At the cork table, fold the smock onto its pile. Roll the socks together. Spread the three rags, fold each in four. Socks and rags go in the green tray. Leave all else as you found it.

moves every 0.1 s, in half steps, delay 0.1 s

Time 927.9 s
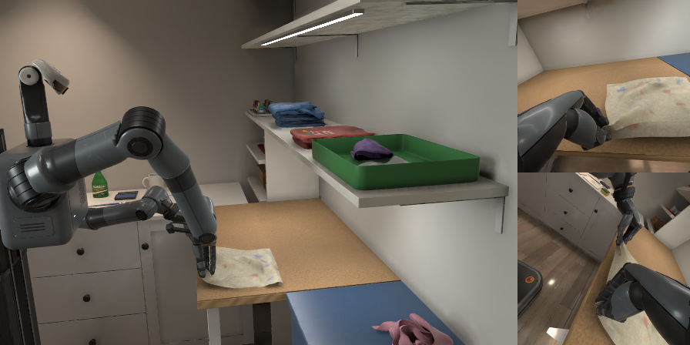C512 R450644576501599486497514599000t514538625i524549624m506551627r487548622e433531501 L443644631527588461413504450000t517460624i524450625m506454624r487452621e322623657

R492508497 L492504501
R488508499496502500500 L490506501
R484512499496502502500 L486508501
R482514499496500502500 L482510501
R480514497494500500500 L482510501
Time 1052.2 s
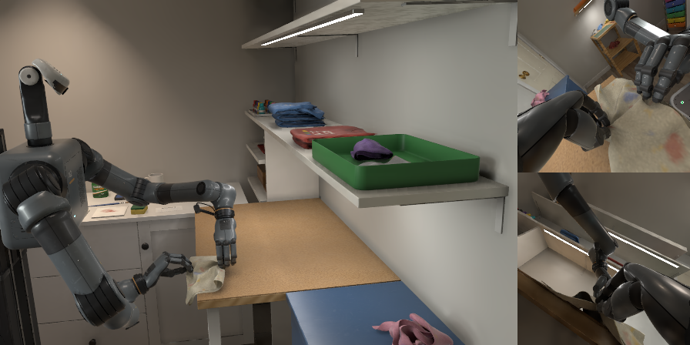C512 R436649596587532538529405512000t516541623i524550625m506551625r487548621e402623495 L464647599500600500488500599000t518455621i525440623m506447626r487447621e387605666

R500468498 L502472504
R500468498 L502470502
R500470496 L504470500
R500468496 L504470498
R500468498 L504468498498500502500
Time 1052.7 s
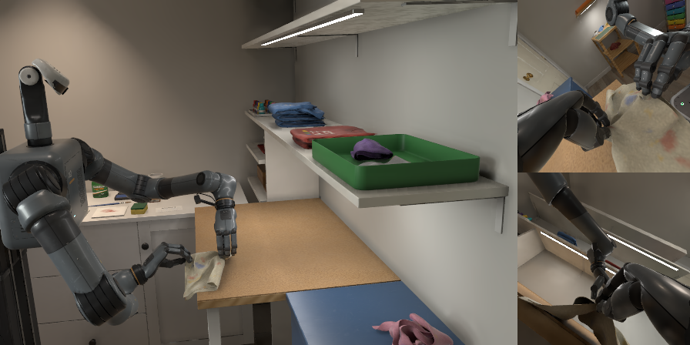C512 R436641595587531538528405512000t516542623i524551625m506551625r487548621e404621492 L465639600500600500488500599000t518455621i525440623m506447626r487447621e388603668

R500470498e513488493 L502468498
R500468498 L504468498
R500470498 L504470498
R502470496 L502470496
R502468496 L502468496
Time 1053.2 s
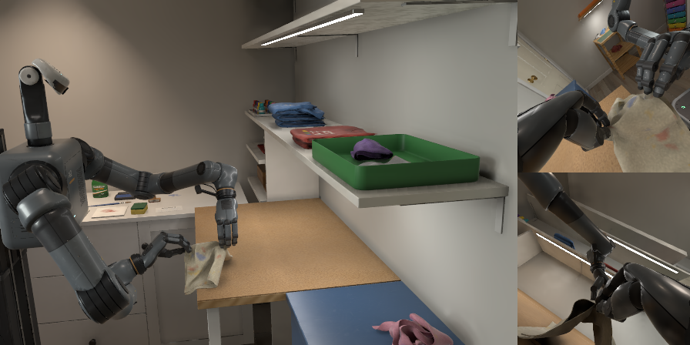C512 R436633594587531538528405512000t516542623i524551625m506551625r487548621e406619489 L465631600500600499488501599000t518455621i525440623m506447626r487447621e390600668

R500468496 L504468494
R500470494 L504468494
R503470492 L502470494
R503470492 L503470492
R501472490 L503470488
